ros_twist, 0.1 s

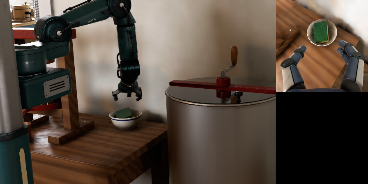R 567 -35 160, 58 46 -67, 61 -79 0, 72, tips 0 -44 122, 10 43 123, -10 43 123. Camera -934 -996 626, 83 50 -24, 51 -86 -5

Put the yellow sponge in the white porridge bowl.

finished: true
